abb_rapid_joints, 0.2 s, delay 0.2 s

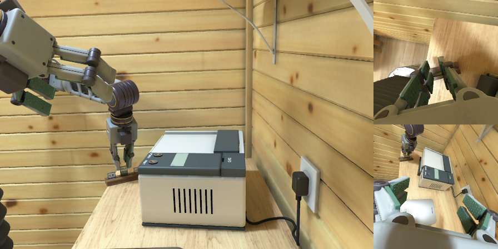R joints 51 45 -31 137 -105 78 0, 452 -36 344, 41 68 -61, 91 -36 22, 112. L joints 37 80 -49 125 70 -103 -21, 395 426 65, -15 30 -94, 89 45 1, 23. Torso joints 355. Camera 625 -514 414, -2 97 -25, 100 1 -4
T_ROB_R: MoveAbsJ [50.7,44.8,-30.8,137.4,-105.1,78.3,-0.1], vmax, fine, tool0;
T_ROB_R: g_MoveTo 111.9;
T_ROB_L: MoveAbsJ [37.4,80.2,-49.1,124.8,69.7,-103.3,-21.4], vmax, fine, tool0;
T_ROB_L: g_MoveTo 22.8;
Set_torso [355.4];

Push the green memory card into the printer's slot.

T_ROB_L: MoveAbsJ [42.9,82.7,-43.6,129.2,74.8,-110.1,-25.5], vmax, fine, tool0;
T_ROB_L: g_MoveTo 0.0;
